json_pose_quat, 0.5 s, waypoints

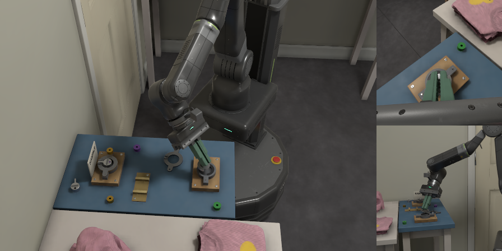R 519 151 849, 12 66 -74, 99 -15 3, 4. Base. Camera 1190 514 1792, -58 -37 -72, -53 85 0
{"arm": {"position": [0.519, 0.151, 0.849], "rotation": [0.223, -0.703, -0.614, -0.282], "gripper": 0.004}, "base": [0.000, 0.000, 0.000]}

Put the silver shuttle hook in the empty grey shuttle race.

{"arm": {"position": [0.515, 0.155, 0.840], "rotation": [0.235, -0.677, -0.654, -0.241], "gripper": 0.000}}
